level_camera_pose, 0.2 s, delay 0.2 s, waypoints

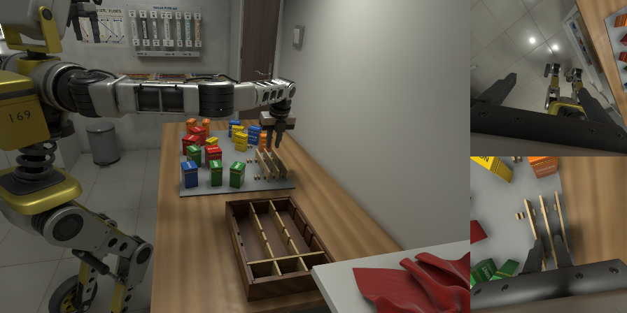R 150 395 846, -3 98 17, 98 0 17, 21. L -569 96 1117, 0 100 0, 84 0 -55, 110. Base. Camera 507, 2 47 88, 100 -4 0
R537599462497598517598500517021 L358524529500600500584500445110 B500500500

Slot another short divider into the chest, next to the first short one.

R537604462
